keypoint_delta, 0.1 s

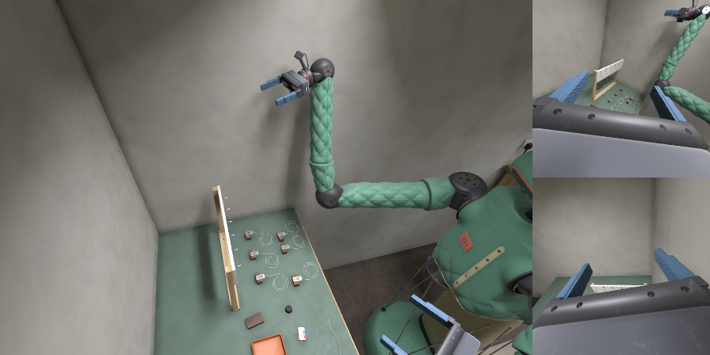R 19 433 904, -88 22 -41, -43 -1 90, 110. L 289 615 224, -66 12 74, 74 -4 67, 110. Camera 1203, 0 68 74, 100 0 0

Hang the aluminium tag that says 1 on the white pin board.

R500479500500499500500499500 L500478500499499500499499500
